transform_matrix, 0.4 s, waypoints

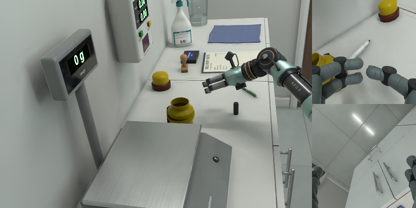R 656 -237 144, 0 0 -100, 0 100 0, 126, tips 0 -75 146, 12 74 147, -12 74 147. L 583 487 93, 71 50 -50, 31 -86 -41, 4, tips 0 12 130, 12 -9 131, -12 -9 130. Camera -213 1089 653, 77 -38 -52, -51 -85 -12
right matrix: -1.000 0.000 -0.002 0.656 0.000 1.000 -0.002 -0.237 0.002 -0.002 -1.000 0.144; gripper: 0.126; thumb: 0.000 -0.075 0.146; index: 0.012 0.074 0.147; middle: -0.012 0.074 0.147
left matrix: 0.631 0.311 0.710 0.583 -0.140 -0.855 0.499 0.487 0.763 -0.414 -0.497 0.093; gripper: 0.004; thumb: 0.000 0.012 0.130; index: 0.012 -0.009 0.131; middle: -0.012 -0.009 0.130

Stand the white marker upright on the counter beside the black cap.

right matrix: -1.000 0.000 -0.001 0.657 0.000 1.000 -0.001 -0.237 0.001 -0.001 -1.000 0.144
left matrix: 0.888 0.147 0.436 0.661 -0.015 -0.937 0.348 0.560 0.460 -0.316 -0.830 0.071; gripper: 0.038; thumb: 0.000 0.028 0.129; index: 0.012 -0.027 0.131; middle: -0.012 -0.027 0.130
